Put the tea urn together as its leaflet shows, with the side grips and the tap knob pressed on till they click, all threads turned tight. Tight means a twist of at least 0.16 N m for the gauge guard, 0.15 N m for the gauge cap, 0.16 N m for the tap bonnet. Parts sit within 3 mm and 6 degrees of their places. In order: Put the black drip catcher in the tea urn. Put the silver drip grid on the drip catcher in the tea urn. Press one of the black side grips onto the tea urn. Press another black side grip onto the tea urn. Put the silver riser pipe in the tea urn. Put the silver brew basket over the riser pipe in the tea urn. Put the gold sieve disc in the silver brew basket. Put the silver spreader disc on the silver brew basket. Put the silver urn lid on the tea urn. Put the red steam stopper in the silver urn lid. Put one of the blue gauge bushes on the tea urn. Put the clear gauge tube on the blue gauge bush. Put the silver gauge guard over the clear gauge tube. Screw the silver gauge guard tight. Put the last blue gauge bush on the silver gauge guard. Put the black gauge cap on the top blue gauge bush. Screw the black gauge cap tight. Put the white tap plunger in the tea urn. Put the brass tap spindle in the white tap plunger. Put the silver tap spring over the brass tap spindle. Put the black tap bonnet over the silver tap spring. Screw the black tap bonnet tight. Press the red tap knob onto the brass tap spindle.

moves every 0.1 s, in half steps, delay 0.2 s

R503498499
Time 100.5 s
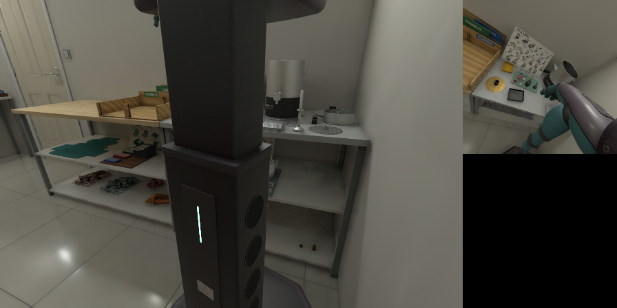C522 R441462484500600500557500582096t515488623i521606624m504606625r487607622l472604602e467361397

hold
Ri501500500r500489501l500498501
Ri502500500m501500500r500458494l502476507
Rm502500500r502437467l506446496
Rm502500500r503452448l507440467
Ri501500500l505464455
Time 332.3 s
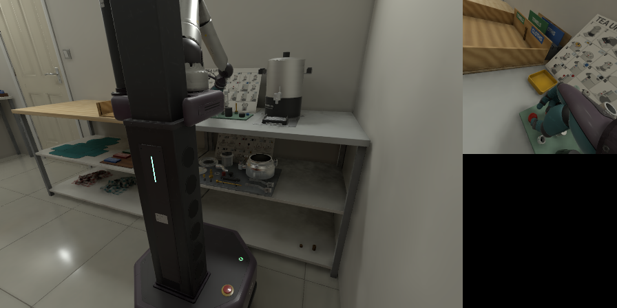C522 R467552563476597492468500595012t515528625i515565625m507544574r490540566l479539560e459432504

Rt501505500i501494500
R501510498t500505500i500495500
Rt500502500i500498500
Rt500506498i501494498m500500499r500500499
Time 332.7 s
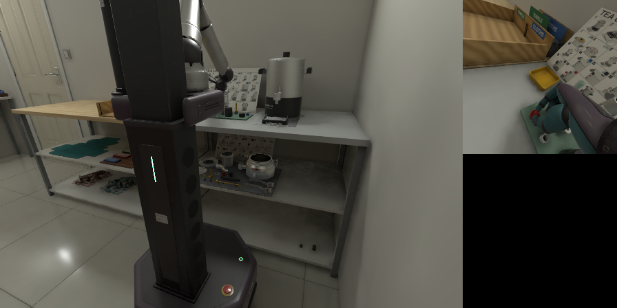C522 R468557563476597491468500595002t515535625i516559626m507544574r490540566l479539560e459435507

Rt501511496i502488496m500500497r500500497l501500497
Rt502514495i503485494
Rm500500497r500500497
Rt501515495i502484494m500500497r500500497l501500497
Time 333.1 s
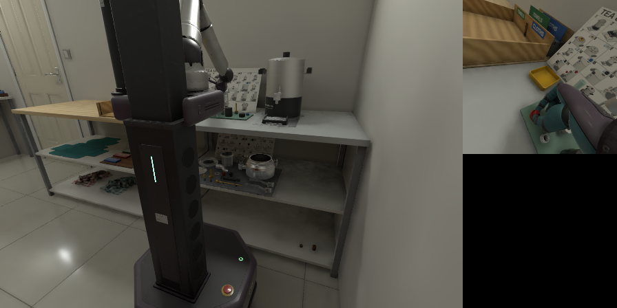C522 R468558563476597492468500595000t515536625i516558626m507544573r490540565l479539559e459435507

Rm500500497
Ri502485495m500500497r500500497l500500498
Rt502515495m500500497r500501497l500500498
hold
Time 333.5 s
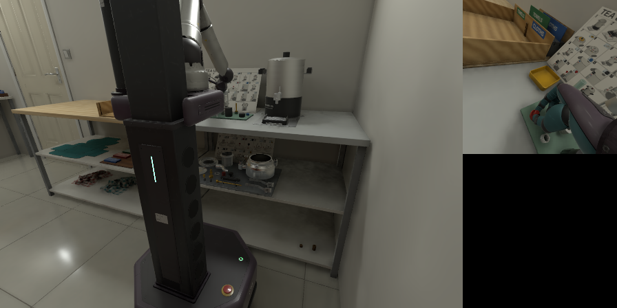C522 R468558563476597491468500595000t515536624i516557626m507544569r490540561l479539555e459435507

Ri503485494m500500497r500501498l500501498
Re523496495
Re537492492
R503494499m500501498r499501499l500501499e544486488
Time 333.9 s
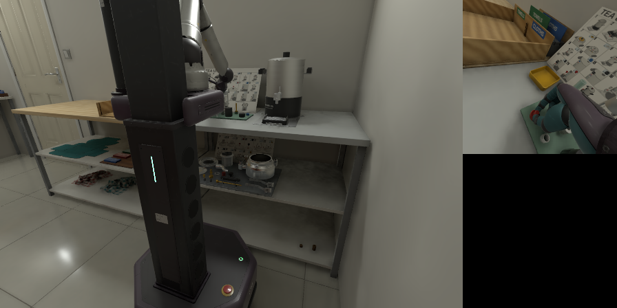C522 R468558563476597492468500595000t515536624i516557626m507544566r490541558l479540553e459435507

R501476498e536476476
R497458497501498496500
R486454491500498483500r500501499l500501499
R476462485498496470500
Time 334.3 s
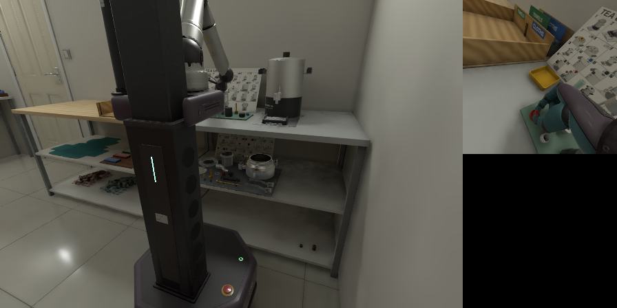C522 R468557563476597491468500595000t515536624i517557626m507545563r490542557l478541551e465433505

R469476481497494459500
R466488477497494453500
R466496477496494450500
R464500477499494449500
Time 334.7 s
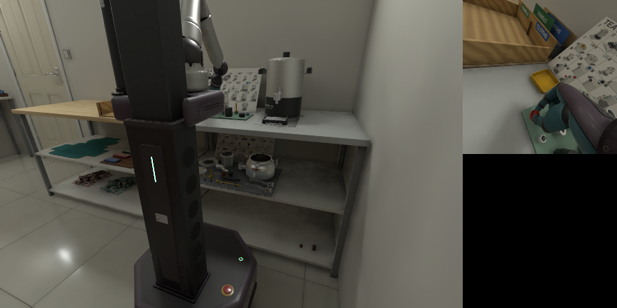C522 R465551561489599490466505594000t515536624i517557626m507545563r490542556l478542550e460426498

R462500476501494449500
R462502476505496449500
R462502474511496449500
R463504472515496450500
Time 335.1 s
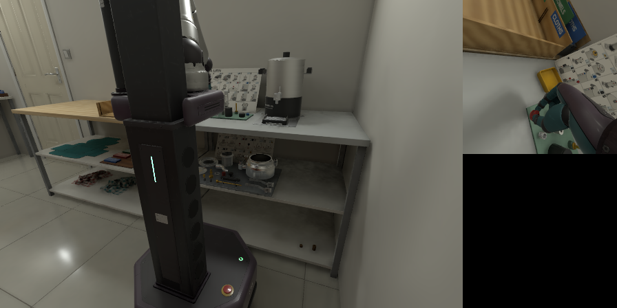C522 R460551558518598489466516593000t515536624i517557626m507545563r490542556l478542550e448423492

R464504470518494453500
R464504470522494455500
R463504472526494456500
R465504473530494457500
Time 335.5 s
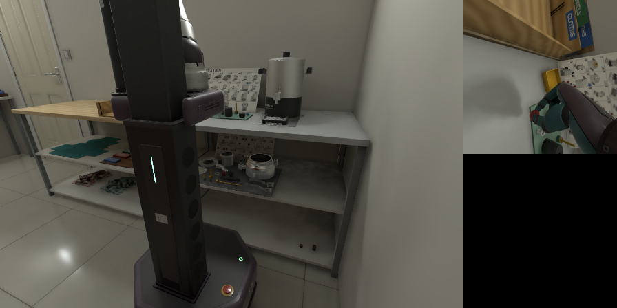C522 R455552554544590497469519593000t515536624i517556626m507545563r490542556l478542550e439422487

R466504471533494461500t503515495r500501500
R468506472535494461500
R469510474532494462500
R472518477528494468500
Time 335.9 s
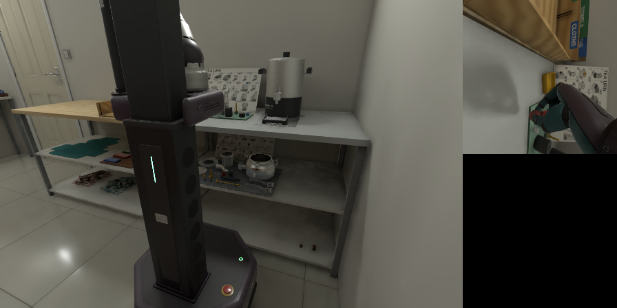C522 R450552550564576511470512595000t515536625i517556626m507545563r490543556l478542550e430425487

R481528483521496478500
R489532488513498488500
R498526495
hold
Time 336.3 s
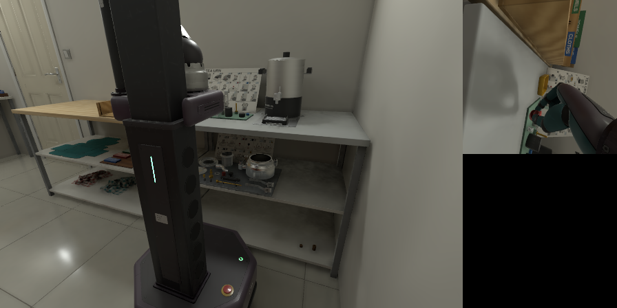C522 R446554547576560525468502595000t516536625i517556626m507545563r490543556l478542550e417434488

R501504498501500498500
hold
hold
hold
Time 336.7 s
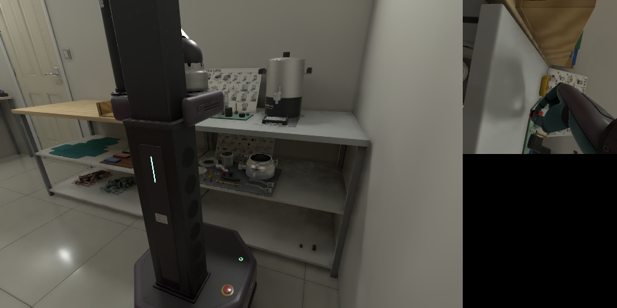C522 R445557547577558526468500595000t516536625i517556626m507545563r490543556l478542550e414439490

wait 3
R503500499
hold
hold
R503498499
hold
hold
R503510497
R501520496
R499526497
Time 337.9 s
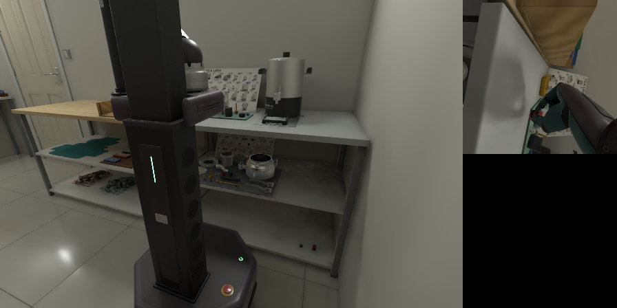C522 R446557547578557526468500595000t516536625i517556626m507545563r490543556l478542550e413439490

R497524497
R495518496
R493514495
hold
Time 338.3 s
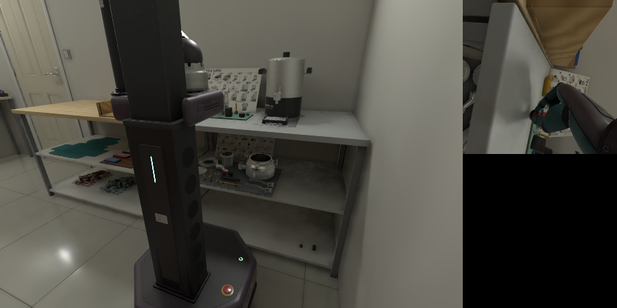C522 R445561547578557526468500595000t516536625i517556626m507545563r490543556l478542550e412442491

R497504497499500502500t502512496i501489496
R501500498499500504500t501504499i500496499
R501500498497500508500t500499500i500501500
R503498499495500513500t500497500i500503500
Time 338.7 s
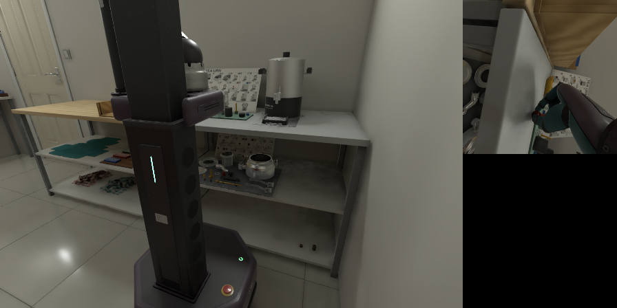C522 R444563547578557526468500595000t515536625i517557626m507545563r490543556l478542550e411444492

R503496499495500521500t501495500i500505500
R506494500491500531500t501485499i500516499m500499505r500498503l500498504
R506494500489500538500t500488500i499513500m500499504r500497504l500499503
R509494499485500543500m500498507r500498506l501498505
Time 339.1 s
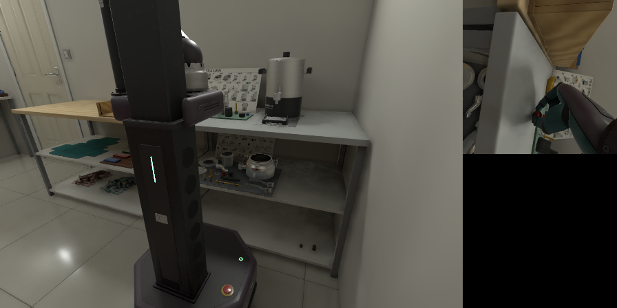C522 R444563547574563525468500595005t515533625i516560626m507545563r490543556l478542550e414441492

R508492501484500547500i499501500m499500506l501499503
R509492499483500549500m499500506
R508492501485500550500t500501500r500500502l500500502
R513494500485500550500t500501500m500500502r500500502
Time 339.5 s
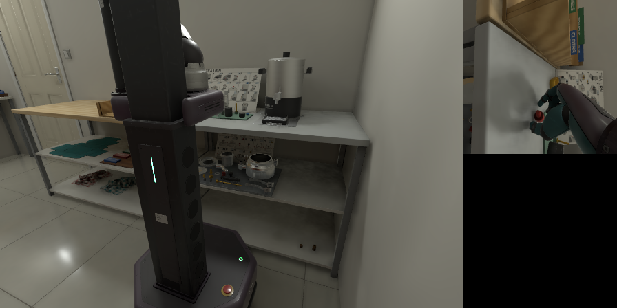C522 R445563547558579520468500595022t515521625i515573626m506543571r490540562l478539556e426433494

R516494503485500550500r500500502l500500502
R520494505483500549500r500500502
R521496505483500549500l501500502
R521496505483500549500
